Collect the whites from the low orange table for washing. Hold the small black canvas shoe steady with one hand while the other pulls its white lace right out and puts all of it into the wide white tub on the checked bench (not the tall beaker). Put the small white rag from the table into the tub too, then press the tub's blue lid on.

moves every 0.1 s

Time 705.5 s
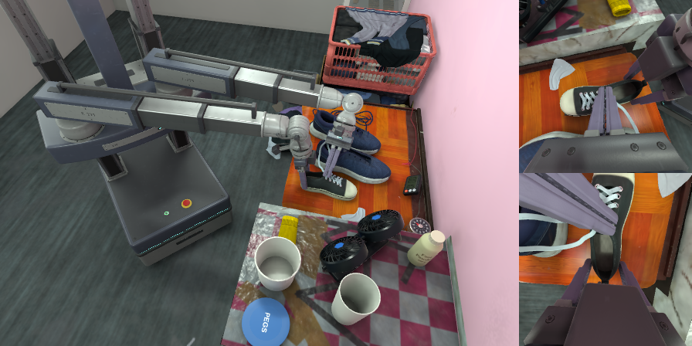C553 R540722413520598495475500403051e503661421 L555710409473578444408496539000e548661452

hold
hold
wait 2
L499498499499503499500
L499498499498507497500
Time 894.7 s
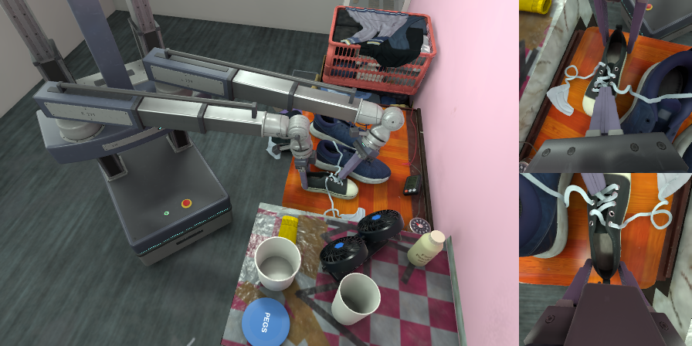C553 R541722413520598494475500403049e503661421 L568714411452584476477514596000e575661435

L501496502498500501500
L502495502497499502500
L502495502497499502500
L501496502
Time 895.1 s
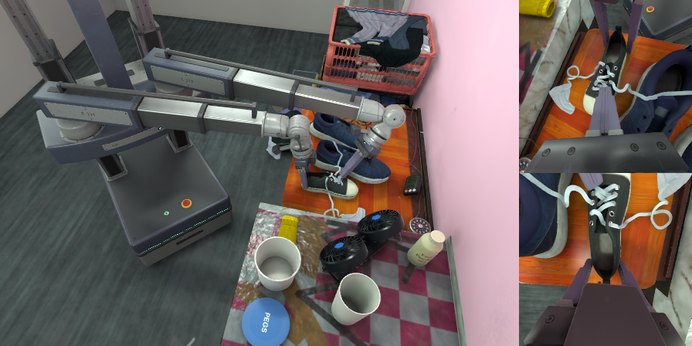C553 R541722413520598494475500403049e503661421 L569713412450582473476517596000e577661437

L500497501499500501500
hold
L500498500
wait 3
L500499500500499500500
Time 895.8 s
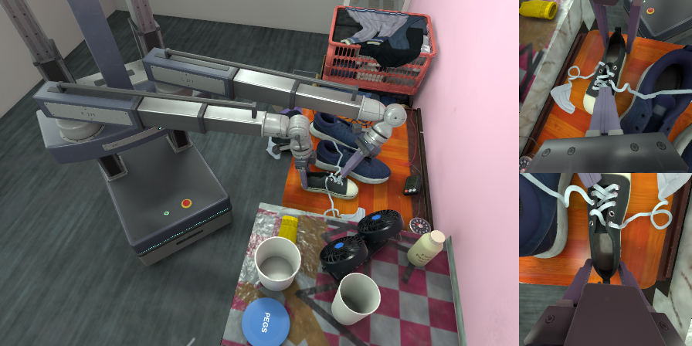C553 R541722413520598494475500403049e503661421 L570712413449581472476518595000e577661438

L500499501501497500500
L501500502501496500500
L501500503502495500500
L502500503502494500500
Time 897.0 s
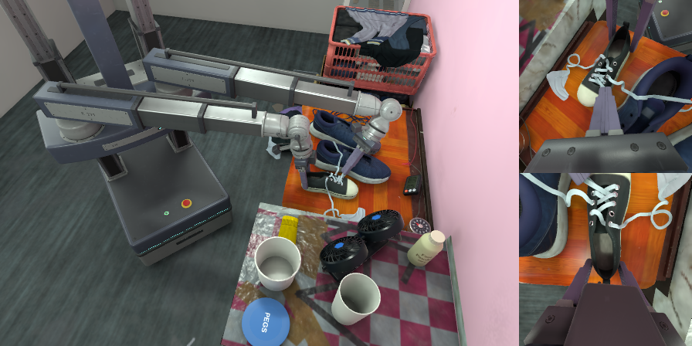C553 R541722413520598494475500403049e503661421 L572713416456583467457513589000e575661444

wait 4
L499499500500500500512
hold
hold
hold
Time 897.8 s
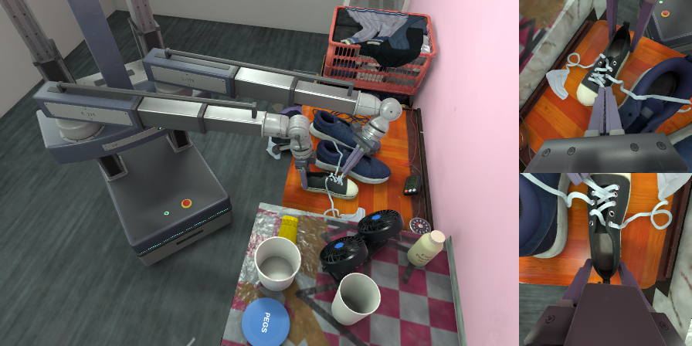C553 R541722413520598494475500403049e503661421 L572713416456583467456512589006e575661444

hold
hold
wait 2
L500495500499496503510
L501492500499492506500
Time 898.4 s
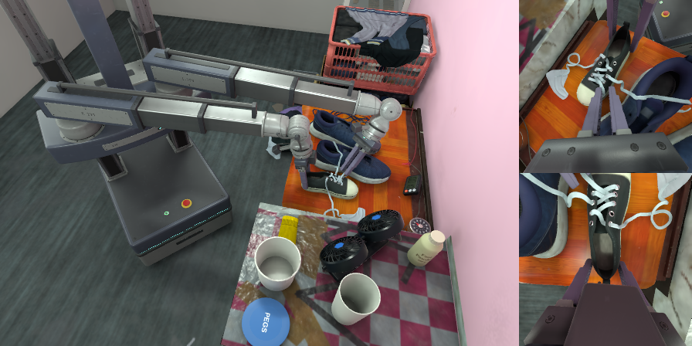C553 R541722413520598494475500403049e503661421 L572713416455583466455512588012e576661444

L502489500499487509500
L501487498501483511500
L499489495503479512500
L497493493506477511500
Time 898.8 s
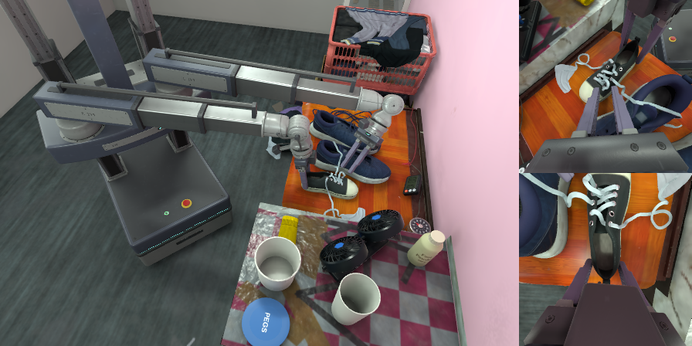C553 R541722413520598494475500403049e503661421 L572709415453577457436503576022e578661449

L495495490508477511500
L495496490508478511500
L496497491507481509500
L497497494505486507500
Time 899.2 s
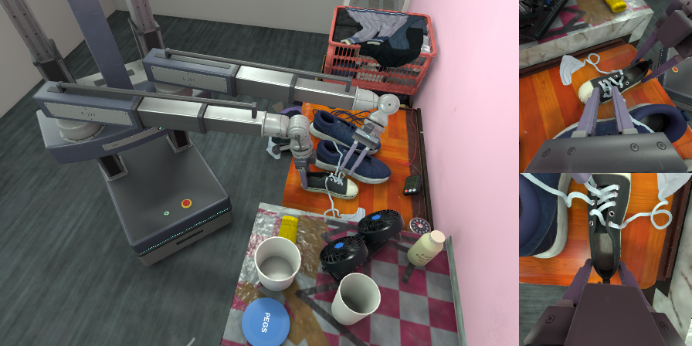C553 R541722413520598494475500403049e503661421 L571708412456575451417486554022e574661449

L498497496503492504500
hold
hold
hold
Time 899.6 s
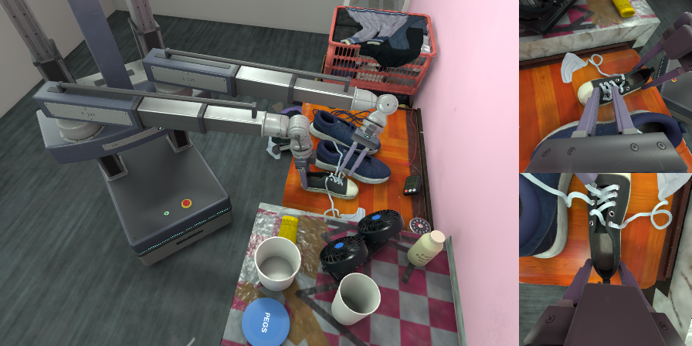C553 R541722413520598494475500403049e503661421 L571708411456574450414481547022e573661449

L496500500501500499490
L492502500503499499500
L489504499504498499500
L490506498505498498500
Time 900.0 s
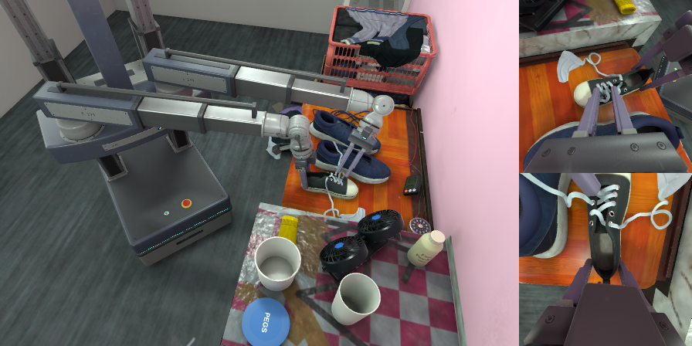C553 R541722413520598494475500403049e503661421 L568709411458577452413481545016e570661448

L493506498505499497500
L496506498504500497500
L499504499503500497500
L499502499502500498500
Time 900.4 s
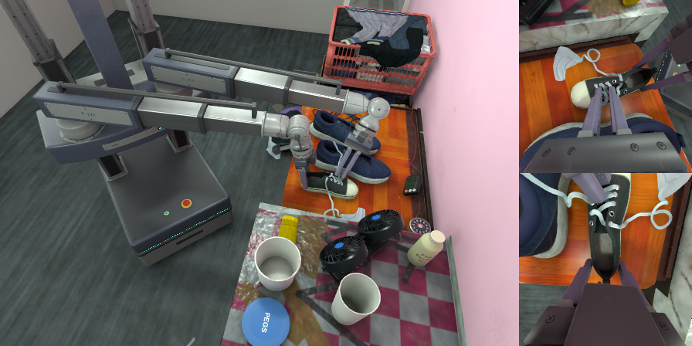C553 R541722413520598494475500403049e503661421 L567712410461581456412482544012e567661445

L499501500
hold
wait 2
L499499499500500500488
hold
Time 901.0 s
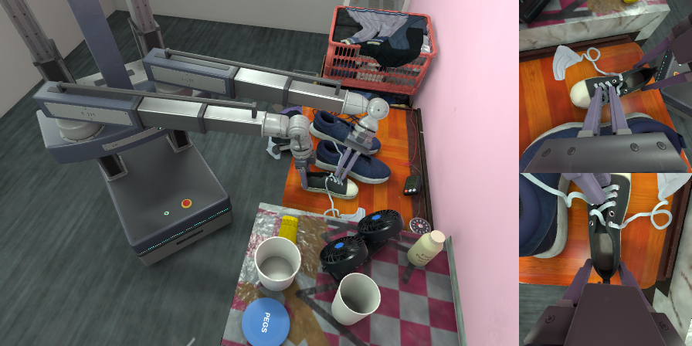C553 R541722413520598494475500403049e503661421 L566712410462581456412482544012e566661445

hold
L500499500
hold
hold
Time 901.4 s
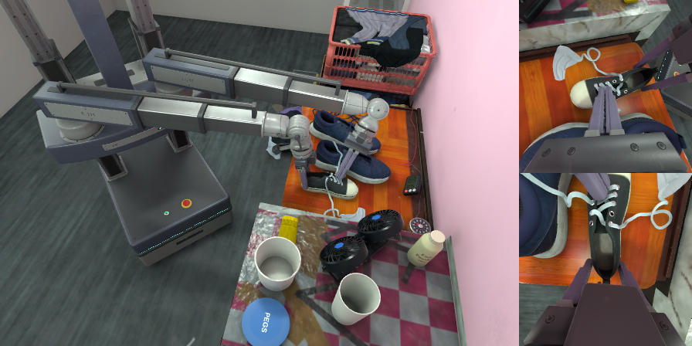C553 R541722413520598494475500403049e503661421 L566712410462581456412482544000e566661445

hold
hold
hold
hold
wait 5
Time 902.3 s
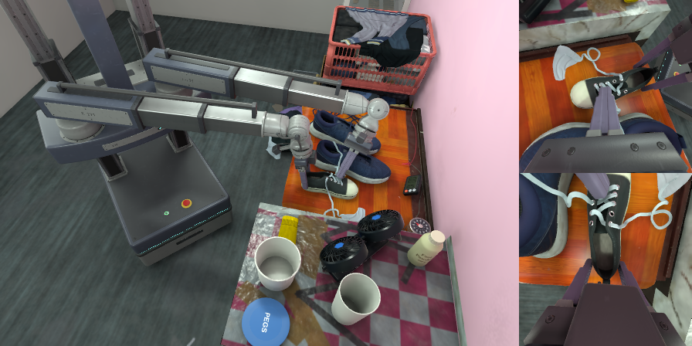C553 R541722413520598494475500403049e503661421 L566712410462581456412482544000e566661445

L501498501499501500500
L502497502498502499500
L504496504497504499500
L505496505496505498500
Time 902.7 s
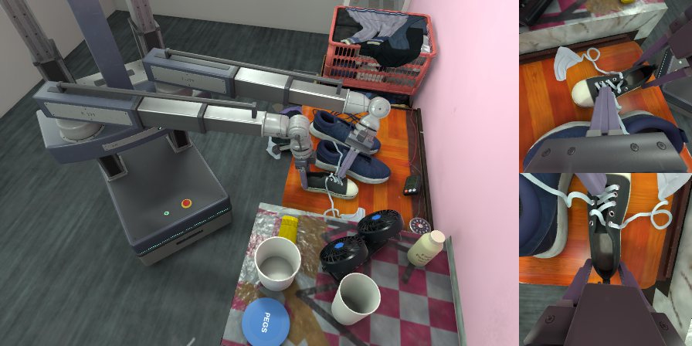C553 R541722413520598494475500403049e503661421 L568712411461580455413484547000e567661446

L507496506496505498500
L508497507497504498500
L511498509
L513499510
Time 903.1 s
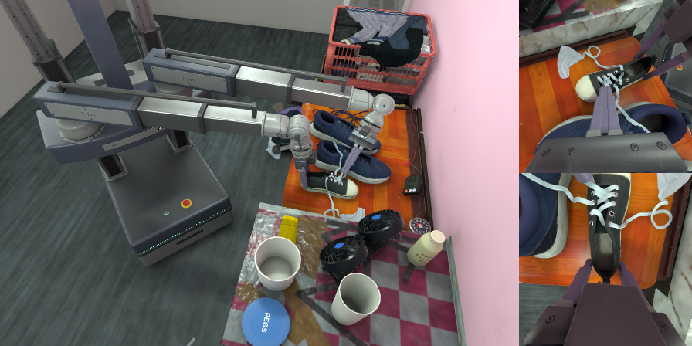C553 R541722413520598494475500403049e503661421 L571711414461580454415488552000e571661449

L513500510501500499500
L510500508
L505500505
L502499502
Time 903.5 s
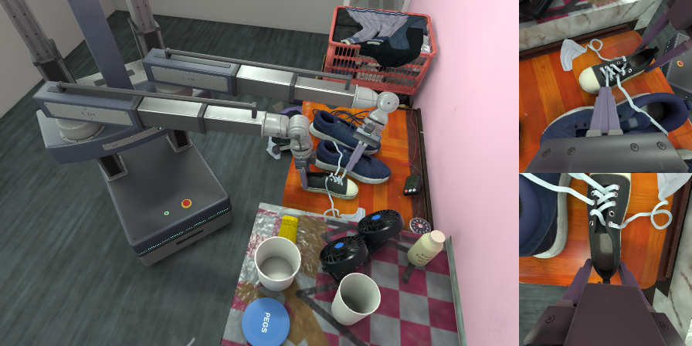C553 R541722413520598494475500403049e503661421 L575712417461580455415488551000e575661451

hold
hold
L500499501
L501498501
L502498502
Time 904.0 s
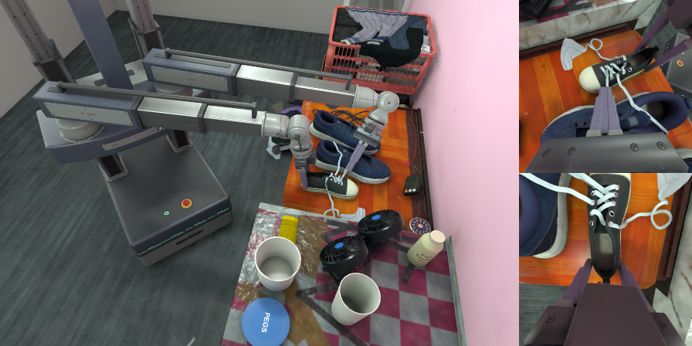C553 R541722413520598494475500403049e503661421 L575711417461580455415488551000e575661452

L502498502
L501498502500500500500
hold
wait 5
L500499501
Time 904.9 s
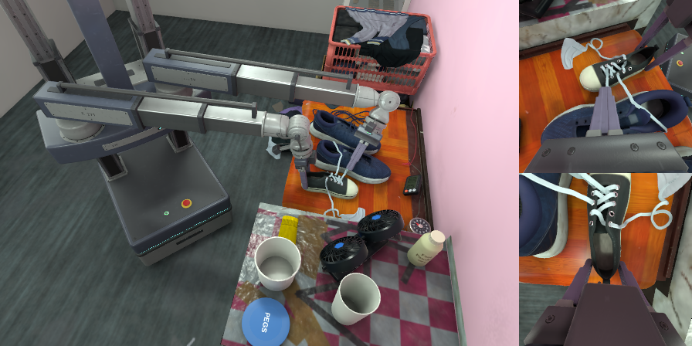C553 R541722413520598494475500403049e503661421 L576711418461580454415488552000e576661452

hold
hold
hold
L499498500500500500512
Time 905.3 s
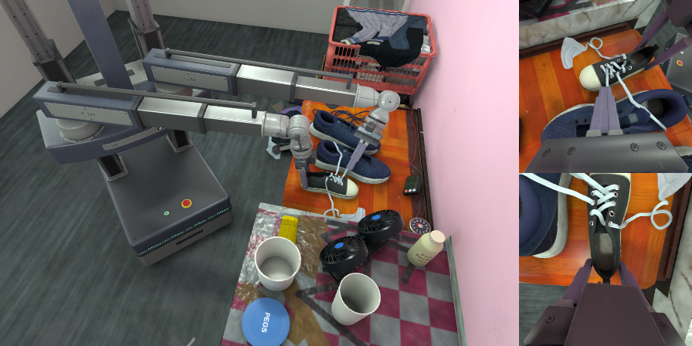C553 R541722413520598494475500403049e503661421 L576711418461580455415488551000e576661453

hold
hold
hold
hold
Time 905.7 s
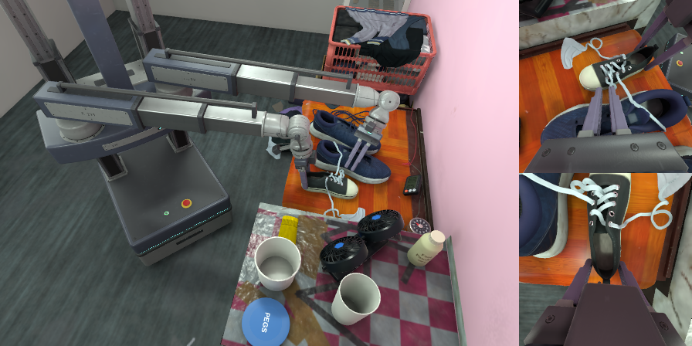C553 R541722413520598494475500403049e503661421 L576711418461580454415488551012e576661453

hold
hold
hold
hold
L500494499498500503510
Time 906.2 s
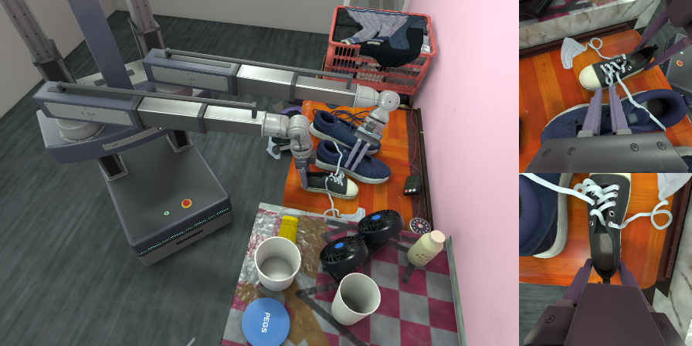C553 R541722413520598494475500403049e503661421 L576711418461580454415488551012e576661453

L499489498495499505500
L495487493495498507500
L489489487497497506500
L486493482499497505500
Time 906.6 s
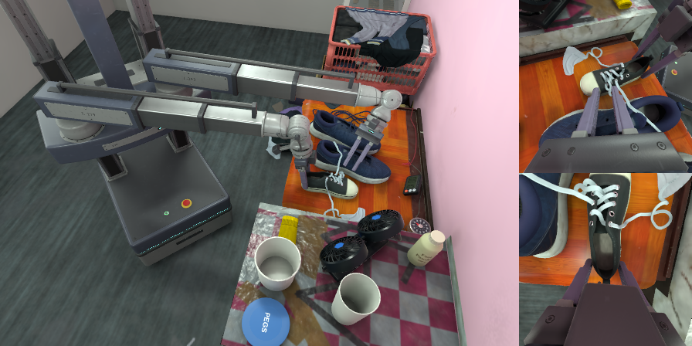C553 R541722413520598494475500403049e503661421 L574708416456574449415484550022e577661453

L487497484501497502500
L492499490
L496499496501499500500
hold
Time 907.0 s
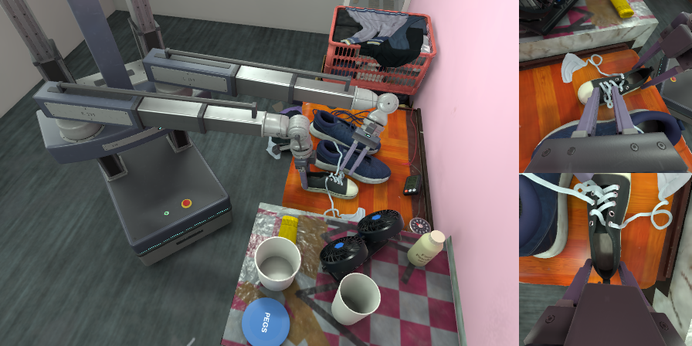C553 R541722413520598494475500403049e503661421 L571707411456574449414482548022e574661450

hold
L499500500501498499490
L498502501502496499500
L496504501504493498500
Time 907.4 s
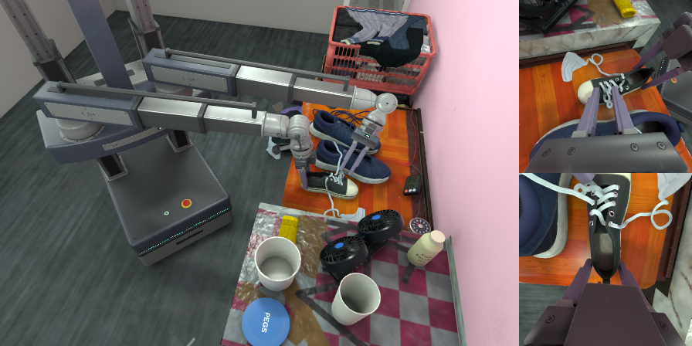C553 R541722413520598494475500403049e503661421 L571708412458575449413481545022e573661450

L495506502505491498500
L495507502506490497500
L496507501506492497500
L497507500506495497500
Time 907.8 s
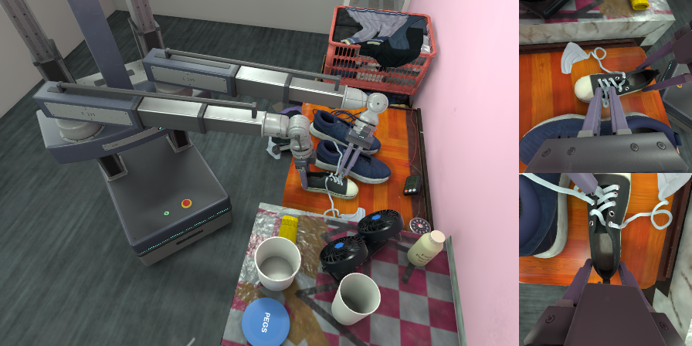C553 R541722413520598494475500403049e503661421 L569711412466579450407481533012e566661450

L498507499505498497500
L499505499504499497500
L499503498503500498500
L499501499
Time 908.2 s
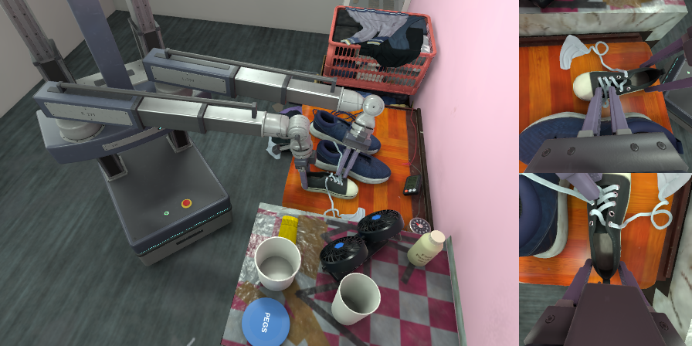C553 R541722413520598494475500403049e503661421 L569714412470583454406483530012e563661448

L499500499501500499500
hold
hold
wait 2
L500499500500500500494
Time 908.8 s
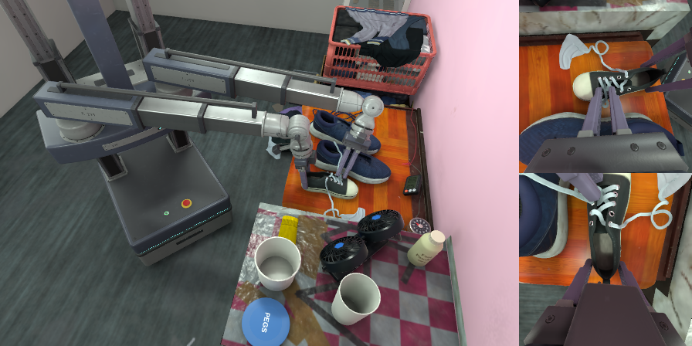C553 R541722413520598494475500403049e503661421 L568714412471584454406483530012e563661448

L500499500500500500494
L500499500500500500494
L500499500500500500495
hold
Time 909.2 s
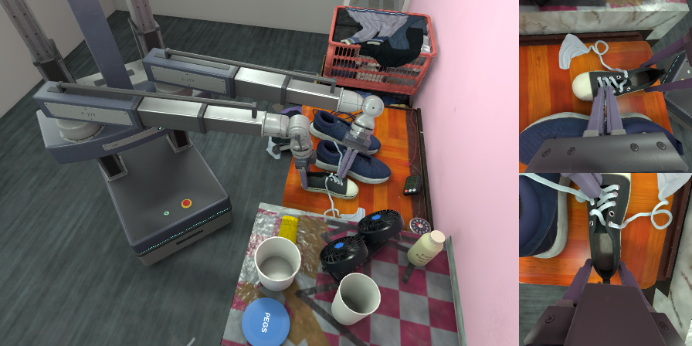C553 R541722413520598494475500403049e503661421 L568714412470584455406483530002e563661448

hold
hold
hold
hold
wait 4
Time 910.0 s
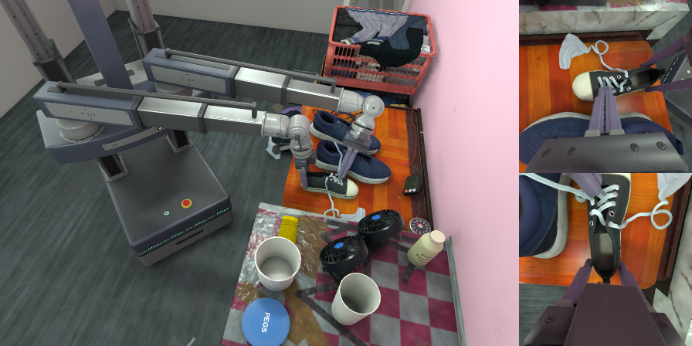C553 R541722413520598494475500403049e503661421 L568714412470584455406483530001e563661448

hold
hold
hold
hold
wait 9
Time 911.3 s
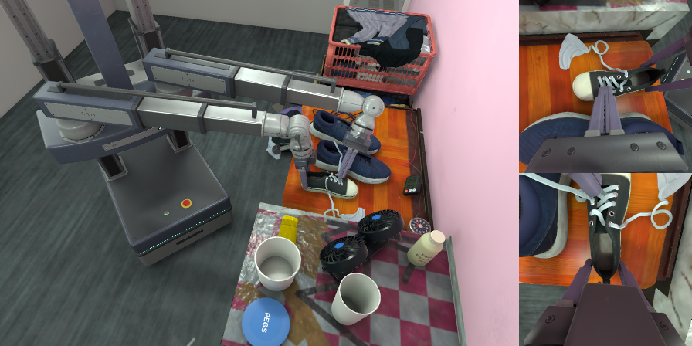C553 R541722413520598494475500403049e503661421 L568714412470584455406483530001e563661448

hold
hold
hold
hold
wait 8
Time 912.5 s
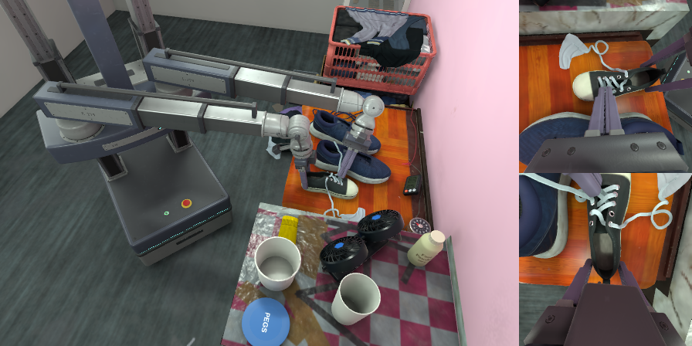C553 R541722413520598494475500403049e503661421 L568714412470584455406483530001e563661448

hold
hold
hold
hold
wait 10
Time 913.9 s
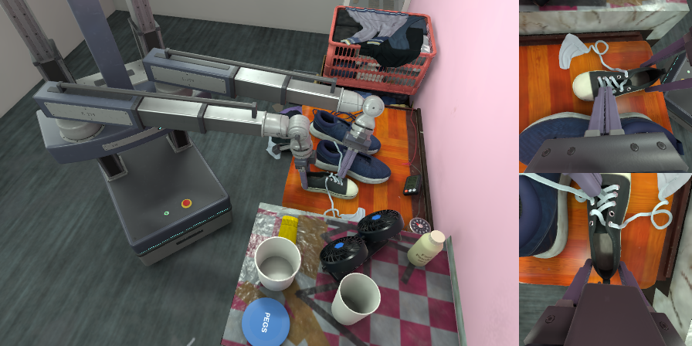C553 R541722413520598494475500403049e503661421 L568714412470584455406483530001e563661448

L501497500499501500500
L502496502498502500500
L504494503496503501500
L504493504495504501500
